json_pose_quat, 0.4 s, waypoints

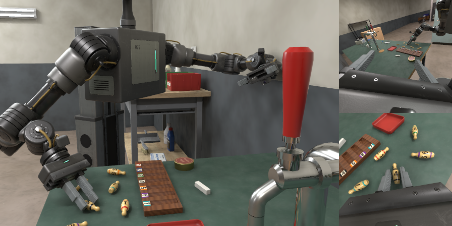R 292 -543 22, 76 -5 -64, -7 -100 0, 26. L 546 103 281, -15 -98 -12, -88 19 -44, 110. Camera 755 -1024 364, -44 88 -20, 89 45 0
{"right": {"position": [0.292, -0.543, 0.022], "rotation": [0.015, 0.906, -0.032, 0.423], "gripper": 0.026}, "left": {"position": [0.546, 0.103, 0.281], "rotation": [0.394, 0.346, -0.663, 0.534], "gripper": 0.110}}

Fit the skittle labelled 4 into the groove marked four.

{"right": {"position": [0.292, -0.542, 0.024], "rotation": [0.014, 0.905, -0.033, 0.424], "gripper": 0.015}}
